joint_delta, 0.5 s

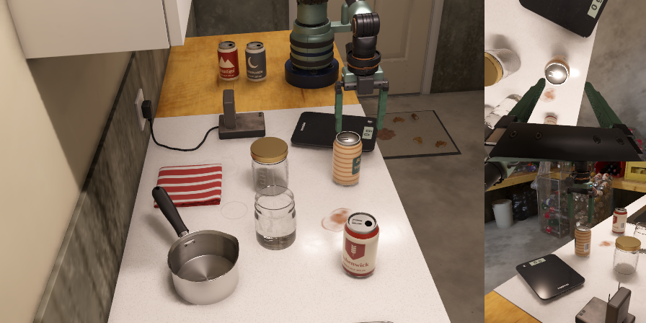R joints -3 56 43 80 3, 570 34 1069, 1 0 -100, 0 100 0, 80. Camera 1585 -204 1707, -82 -2 -58, 2 100 -7

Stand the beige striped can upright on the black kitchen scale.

R521467558474478500
